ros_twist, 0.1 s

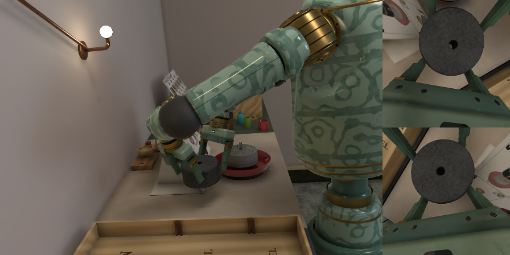R 415 81 121, 11 37 -92, 96 -27 0, 95. L 445 179 119, -10 -35 -93, -96 27 1, 96. Base. Camera -172 1045 603, 54 -79 -30, -84 -53 -10

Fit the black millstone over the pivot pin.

right_twist: {linear: {x: -0.020, y: -0.153, z: 0.071}, angular: {x: -0.03, y: 0.04, z: -0.16}}
right_gripper: {position: 0.092}
left_twist: {linear: {x: -0.009, y: -0.160, z: 0.070}, angular: {x: 0.01, y: -0.01, z: -0.16}}
left_gripper: {position: 0.092}
cmd_vel: {linear: {x: 0.000, y: 0.000}, angular: {z: 0.00}}
